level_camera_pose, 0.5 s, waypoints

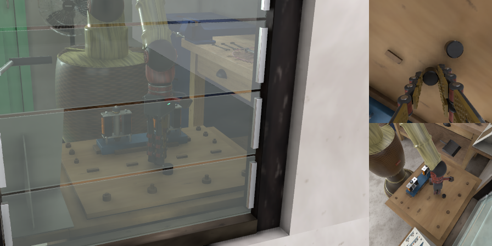R -57 551 1260, 0 100 0, -44 0 -90, 27. Base. Camera 596, 1 34 94, 100 -2 0
R486638565500600500456500410027 B500500500

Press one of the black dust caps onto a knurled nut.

R483628568500600500456500410000
